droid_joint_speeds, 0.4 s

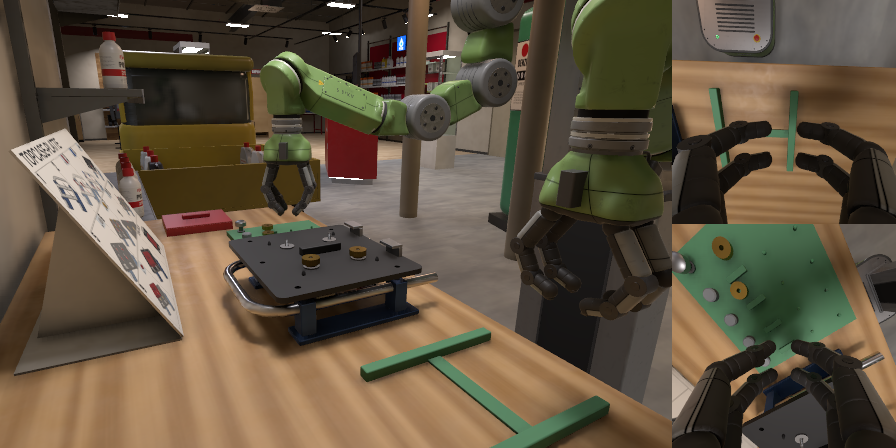R joints 8 -6 59 58 123 144 -34, 514 -260 96, 0 1 -100, -85 53 1, 16, tips 18 -16 147, 18 16 146, -18 15 147, -18 -16 147. L joints 18 -23 68 71 67 -156 -40, 433 310 113, 0 0 -100, -1 100 0, 24, tips 18 20 131, 18 -20 131, -18 -20 131, -18 20 130. Torso joints 787. Base. Camera 818 536 302, -44 -85 -28, -89 46 0

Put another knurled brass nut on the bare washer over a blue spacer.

[0.44, 0.20, -0.21, -0.20, 0.32, -0.43, -0.76, 0.88, 0.000, 0.000, 0.000, 0.000, 0.000, 0.000, 0.000, 0.000, 0.000, 0.000, 0.000, 0.000, 0.00, 0.00, 0.00, 0.00, 0.00, 0.00, 0.00, 0.81, 0.000, 0.000, 0.000, 0.000, 0.000, 0.000, 0.000, 0.000, 0.000, 0.000, 0.000, 0.000, 0.000, 0.000, 0.000, 0.000]
